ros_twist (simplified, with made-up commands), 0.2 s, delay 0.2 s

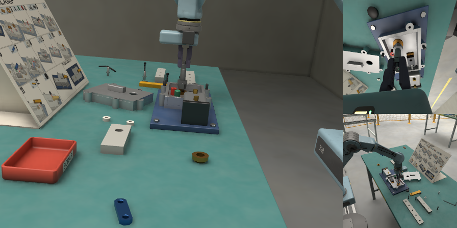R 556 -185 113, -1 1 -100, -100 -1 1, 10. Base. Camera 571 902 317, 1 -95 -31, -100 -4 8

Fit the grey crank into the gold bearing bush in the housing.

twist: {linear: {x: 0.000, y: -0.001, z: -0.018}, angular: {x: 0.00, y: 0.00, z: 0.00}}
gripper: {position: 0.000}
cmd_vel: {linear: {x: 0.000, y: 0.000}, angular: {z: 0.00}}
